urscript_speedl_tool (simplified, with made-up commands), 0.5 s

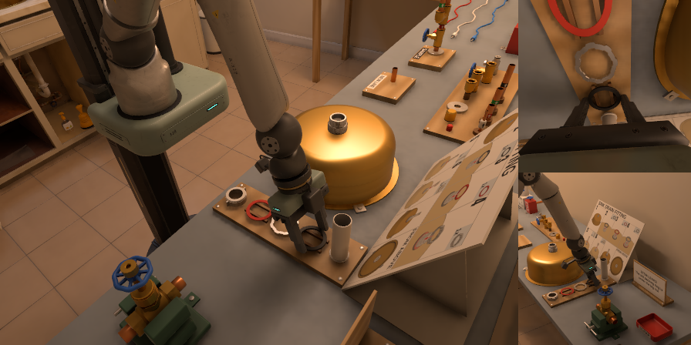R 49 553 424, 22 95 -21, 70 0 72, 59. Camera 584, -7 67 74, 100 10 0

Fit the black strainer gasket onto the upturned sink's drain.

speedl(in_tool([-0.024, 0.009, -0.085, -0.02, 0.00, -0.08]), a=5)
rq_move(130)
